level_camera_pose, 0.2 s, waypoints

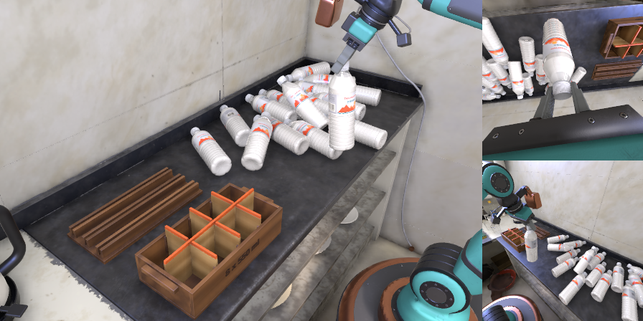R 235 331 909, -38 90 21, -48 0 -88, 31. Camera 676, 0 55 83, 100 -1 0
R559583477462590521452500412031

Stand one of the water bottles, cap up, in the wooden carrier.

R550582463462590520453500412021
